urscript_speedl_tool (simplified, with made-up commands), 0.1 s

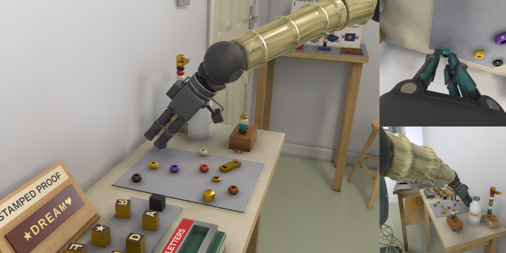R -65 352 849, -60 78 17, -29 -1 -96, 19. Camera 399, 1 36 93, 100 -2 0

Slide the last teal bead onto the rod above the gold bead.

speedl(in_tool([-0.038, -0.053, -0.188, 0.00, 0.00, 0.00]), a=5)
rq_move(233)
